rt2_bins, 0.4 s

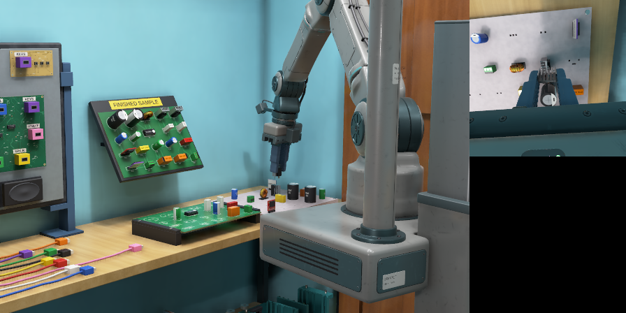R 616 -165 78, 13 4 -99, 25 -97 -1, 23. Base. Camera -937 1014 407, 82 -55 -15, -56 -83 0

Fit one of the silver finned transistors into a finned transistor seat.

0 111 195 128 128 128 128 254 128 128 128
